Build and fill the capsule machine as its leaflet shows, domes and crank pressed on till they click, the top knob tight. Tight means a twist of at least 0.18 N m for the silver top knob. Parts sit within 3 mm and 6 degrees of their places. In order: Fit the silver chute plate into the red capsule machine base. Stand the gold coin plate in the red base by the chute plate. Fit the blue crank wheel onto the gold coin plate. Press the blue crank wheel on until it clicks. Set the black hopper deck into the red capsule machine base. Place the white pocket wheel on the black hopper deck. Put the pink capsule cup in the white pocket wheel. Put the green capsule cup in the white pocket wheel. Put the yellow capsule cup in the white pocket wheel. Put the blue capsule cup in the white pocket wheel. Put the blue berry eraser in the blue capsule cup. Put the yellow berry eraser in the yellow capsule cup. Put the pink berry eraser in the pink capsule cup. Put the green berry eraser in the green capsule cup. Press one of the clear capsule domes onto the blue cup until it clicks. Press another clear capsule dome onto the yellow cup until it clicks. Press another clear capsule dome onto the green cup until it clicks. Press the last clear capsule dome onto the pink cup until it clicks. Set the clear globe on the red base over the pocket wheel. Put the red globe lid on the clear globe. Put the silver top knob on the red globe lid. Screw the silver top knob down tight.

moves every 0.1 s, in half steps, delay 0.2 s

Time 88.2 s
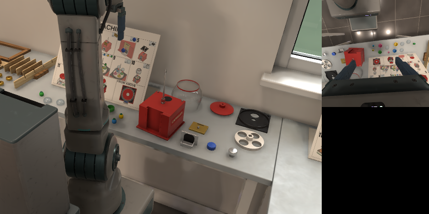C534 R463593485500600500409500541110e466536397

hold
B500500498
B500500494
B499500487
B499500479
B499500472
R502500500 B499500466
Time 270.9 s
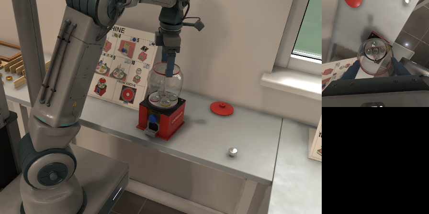C534 R513620488500600501514501401087e471543413

R500524500
hold
hold
hold
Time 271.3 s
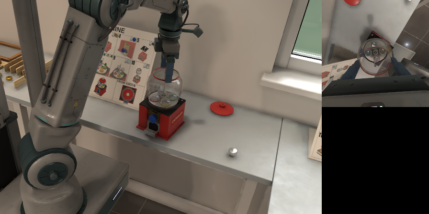C534 R513626488500600500514500401087e472544413

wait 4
R500502498
R500508498
R500510500
R500512500
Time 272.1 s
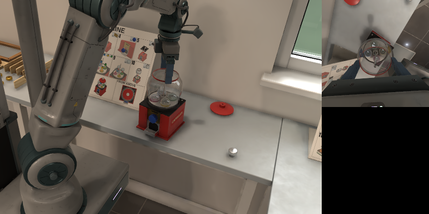C534 R513626488500600501514501401087e472544413

R500512500
R500500500500500500500
hold
R500498500
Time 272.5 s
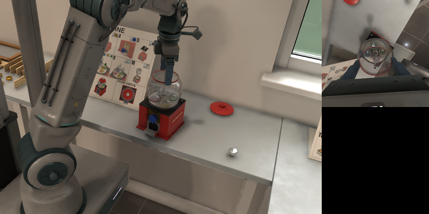C534 R513627488500600500514500401087e473544414

hold
hold
hold
R500500500
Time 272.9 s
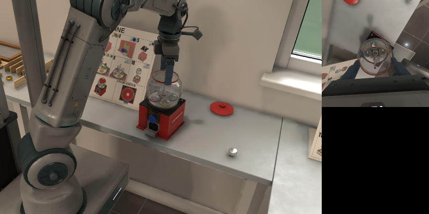C534 R513627488500600500514500401087e473544414

R500504500
R500508500
R500514498
R500500500
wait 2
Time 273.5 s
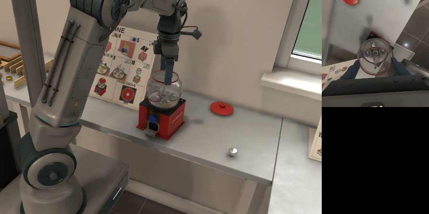C534 R513627488501600499514499401087e473544414

hold
hold
R500498498
R500498498
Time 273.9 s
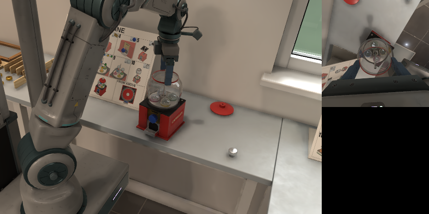C534 R513627488500600500514500401087e473544414

R500504498
R500508500
R500510500
R500506500
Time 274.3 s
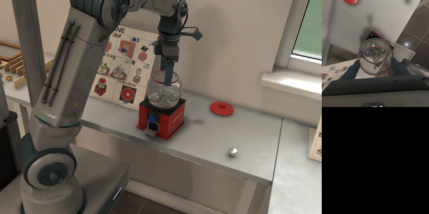C534 R513628488500600500514500401087e473544414

hold
hold
R500500498500500500513
hold
hold
